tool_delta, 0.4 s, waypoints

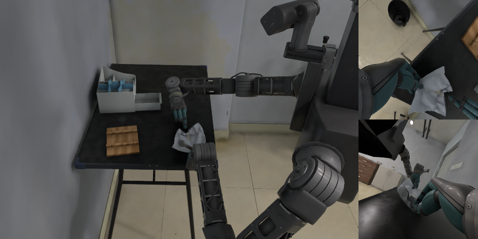R 39 922 1147, 20 76 -62, -3 -62 -78, 0, tips 15 42 123, 18 53 125, 6 44 66, -10 41 59. L 71 911 969, 7 26 96, 23 -94 23, 0, tips 18 -46 125, 22 -58 128, 5 -38 121, -13 -47 122. Base. Camera 1737, 1 61 79, 100 -2 0

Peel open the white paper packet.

R500508500510497502501t500491500i499508500m500499506r500500504 L500500500t504455470i495536482m501505497r500500500 B500500500
